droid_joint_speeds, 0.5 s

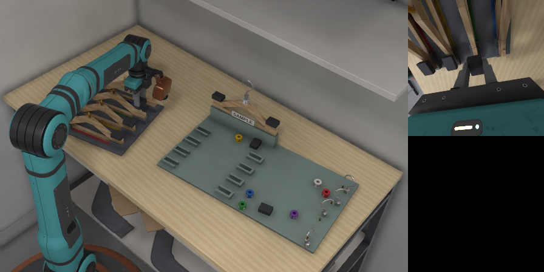R joints -7 -3 108 0 75 96, 617 68 111, 0 0 -100, 100 1 0, 29. Camera -612 -798 1376, 65 32 -69, 46 -89 3

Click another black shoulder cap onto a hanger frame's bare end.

[0.00, 0.03, 0.10, 0.00, -0.13, 0.00, 1.00]
